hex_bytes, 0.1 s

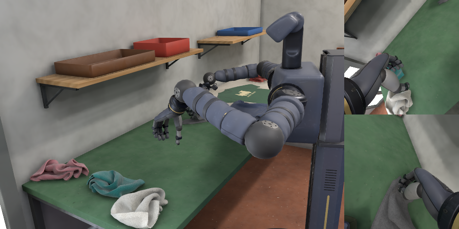R 93 601 1750, -1 100 0, -94 -1 -34, 0, tips 17 49 120, 23 59 126, 5 55 125, -12 49 122, -28 51 110. L -27 454 1078, 0 100 0, 63 0 -77, 52, tips 15 -13 124, 21 -80 125, 4 -80 125, -13 -81 122, -27 -83 109. Base. Camera 647, -2 32 95, 100 5 0

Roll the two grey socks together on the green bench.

80585C83A800800800FFF80080080080080080080080080080080080080080080080080080080080080075B800800800800800800800800800800800800800800800800800800
